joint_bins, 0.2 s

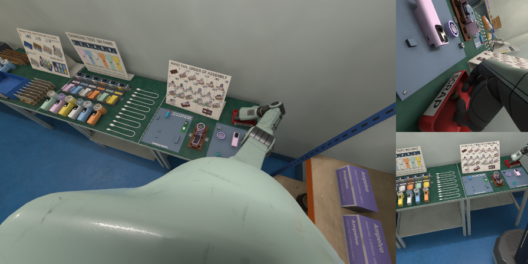R joints 20 48 28 45 -83 -144, 745 -79 826, 45 12 -88, -27 96 0, 9, tips 22 36 129, 24 76 131, 8 52 88, -13 48 79. Torso joints 686. Base. Head 19 60. Camera 94 21 1649, 47 16 -87, 32 -95 0

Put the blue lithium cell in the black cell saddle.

128 119 159 127 113 143 20 128 128 128 128 128 128 128 128 129 128 128 128 128 128 128 128 128 128
